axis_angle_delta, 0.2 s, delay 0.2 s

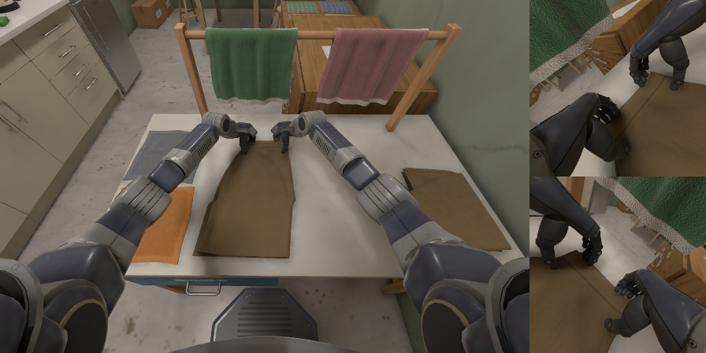R 698 -62 819, -1 14 -99, 94 33 3, 53, tips 15 13 124, 21 80 125, 4 81 125, -12 81 122, -27 83 109. L 693 62 818, -1 -14 -99, -94 34 -4, 53, tips 15 -13 124, 21 -81 125, 4 -81 125, -13 -81 121, -27 -83 109. Base. Head 0 55. Camera 105 0 1441, 57 0 -82, 0 -100 0

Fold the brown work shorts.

right position: 0.0 0.0 -0.6; gripper: 5.3; thumb: 0.1 0.1 0.0; middle: 0.0 0.0 0.0; ring: 0.0 0.0 0.0; little: 0.0 0.0 0.0
left position: -0.1 0.0 -0.6; rotation: -0.32 0.93 -0.19 0.1; gripper: 5.3; thumb: 0.1 0.0 0.0; index: 0.0 0.0 0.0; middle: 0.0 0.0 0.0; ring: 0.0 0.0 0.0; little: 0.0 0.0 0.0
base: 0.0 0.0 0.0
head: 0.1 0.0
